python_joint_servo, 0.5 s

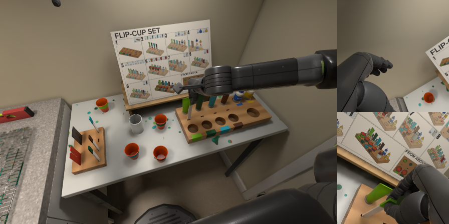R joints 103 60 -115 125 44 -66 87, 452 -241 170, 6 -1 -100, 99 -12 6, 0, tips 15 40 124, 17 54 125, 6 45 63, -11 43 56, -22 42 51. L joints 106 12 -55 61 56 -104 38, 582 92 513, 0 0 -100, -100 0 0, 96, tips 15 12 123, 21 -106 124, 4 -106 125, -13 -107 122, -28 -104 102. Torso joints 351. Base. Head -17 50. Camera 70 -24 618, 61 -19 -77, -29 -96 0
right.servo_j([1.793, 1.039, -2.015, 2.190, 0.765, -1.158, 1.515])
right.gripper.move(0.000)
right.move_thumb(0.015, 0.040, 0.124)
right.move_index(0.017, 0.054, 0.125)
right.move_middle(0.006, 0.045, 0.063)
right.move_ring(-0.011, 0.043, 0.056)
right.move_little(-0.022, 0.042, 0.051)
left.servo_j([1.855, 0.216, -0.955, 1.073, 0.982, -1.822, 0.666])
left.gripper.move(0.096)
left.move_thumb(0.015, 0.012, 0.123)
left.move_index(0.021, -0.106, 0.124)
left.move_middle(0.004, -0.106, 0.125)
left.move_ring(-0.013, -0.107, 0.122)
left.move_little(-0.028, -0.104, 0.102)
torso.move(0.351)
base.move(0.000, 0.000, 0.000)
head.move(-0.298, 0.872)

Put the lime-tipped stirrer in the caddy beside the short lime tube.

right.servo_j([1.756, 1.056, -2.024, 2.222, 0.647, -1.167, 1.580])
right.move_thumb(0.018, 0.050, 0.121)
right.move_index(0.018, 0.043, 0.122)
right.move_middle(0.006, 0.045, 0.062)
right.move_little(-0.021, 0.041, 0.052)
head.move(-0.297, 0.870)
